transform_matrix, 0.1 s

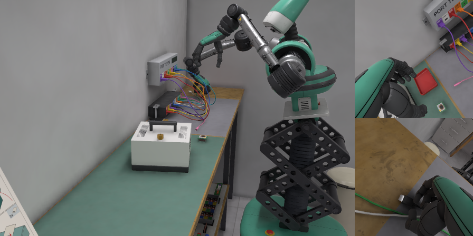R 555 -290 19, 18 -11 -98, -95 -27 -14, 5, tips 18 33 107, 18 62 108, 6 43 74, -10 40 66, -22 39 60. L 373 331 308, 0 0 -100, -100 0 0, 61, tips 15 -9 125, 21 -85 126, 4 -85 125, -12 -86 122, -27 -87 110. Base. Camera 54 1741 538, 29 -91 -30, -95 -31 1
right matrix: 0.247 -0.953 0.178 0.555 -0.957 -0.269 -0.110 -0.290 0.153 -0.143 -0.978 0.019; gripper: 0.005; thumb: 0.018 0.033 0.107; index: 0.018 0.062 0.108; middle: 0.006 0.043 0.074; ring: -0.010 0.040 0.066; little: -0.022 0.039 0.060
left matrix: -0.001 -1.000 0.000 0.373 -1.000 0.001 0.000 0.331 0.000 0.000 -1.000 0.308; gripper: 0.061; thumb: 0.015 -0.009 0.125; index: 0.021 -0.085 0.126; middle: 0.004 -0.085 0.125; ring: -0.012 -0.086 0.122; little: -0.027 -0.087 0.110
base: 0.000 0.000 0.000

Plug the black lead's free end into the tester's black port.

right matrix: 0.248 -0.952 0.180 0.553 -0.957 -0.270 -0.110 -0.289 0.153 -0.145 -0.978 0.018; thumb: 0.017 0.033 0.107; index: 0.018 0.061 0.108; middle: 0.006 0.044 0.074; ring: -0.010 0.041 0.066; little: -0.021 0.039 0.059
left matrix: -0.001 -1.000 0.000 0.373 -1.000 0.001 0.000 0.332 0.000 0.000 -1.000 0.308; index: 0.021 -0.084 0.126; middle: 0.004 -0.084 0.125; little: -0.027 -0.087 0.109
